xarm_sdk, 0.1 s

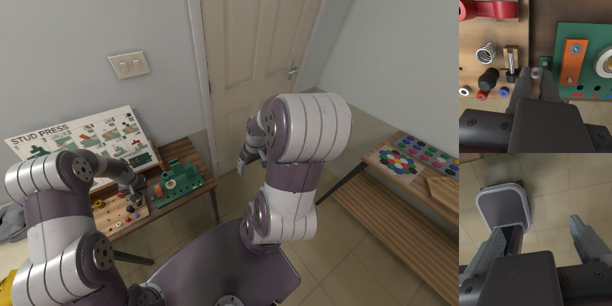R 276 -309 195, 0 0 -100, 0 -100 0, 94. L 483 149 50, 1 0 -100, -14 -99 0, 17. Base. Camera 8 -40 734, 54 -33 -77, -52 -86 0
right.set_servo_cartesian([275.8, -308.6, 195.2, -180.0, 0.1, 0.0])
right.set_gripper_position(850)
left.set_servo_cartesian([482.9, 148.9, 50.2, -179.9, -0.4, -8.1])
left.set_gripper_position(157)
base.move(0.0, 0.0, 0.0)

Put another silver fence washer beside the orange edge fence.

right.set_servo_cartesian([275.8, -308.5, 195.2, -180.0, 0.0, 0.0])
left.set_servo_cartesian([463.3, 105.8, 46.9, -180.1, -0.3, -10.9])
left.set_gripper_position(132)
base.move(-0.1, 0.0, 0.0)
